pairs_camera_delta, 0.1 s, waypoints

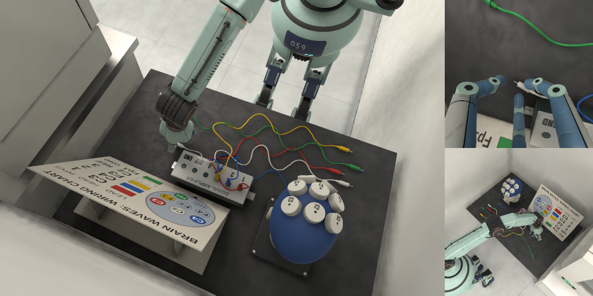R -143 -31 895, -15 26 95, 67 73 -9, 32, tips 0 -34 147, 17 10 147, -16 10 147. Base. Camera 839, -1 -42 -91

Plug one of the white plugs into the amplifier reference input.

position x=-4 y=+9 z=+20 rotation rx=-0.4 ry=+0.5 rz=+0.8 grip=-1 thumb thumb_x=+0 thumb_y=+0 thumb_z=+0 index index_x=+0 index_y=+0 index_z=+0 middle middle_x=+0 middle_y=+0 middle_z=+0 | base forward=+0 left=+1 turn_left=+0.0
